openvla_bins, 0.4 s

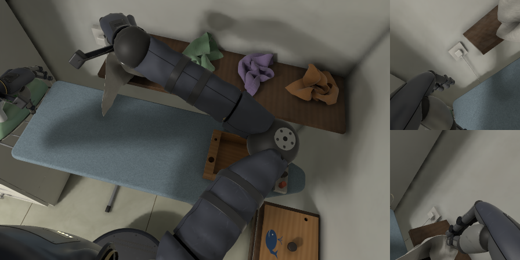R -204 -213 670, -21 15 97, -37 -93 6, 0, tips 14 37 126, 23 47 125, 6 48 126, -10 43 56, -22 42 51. L -475 -111 806, -3 31 95, -22 92 -31, 96, tips 15 12 123, 21 -106 124, 4 -106 125, -13 -107 122, -28 -104 102. Base. Camera 1833, 7 -47 -88

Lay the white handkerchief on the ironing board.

144 166 115 133 120 117 0 128 128 128 128 128 128 128 128 128 128 128 128 128 128 128 128 128 128 128 128 128 255 128 128 128 128 128 128 128 128 128 128 128 128 128 128 128 128 128 128
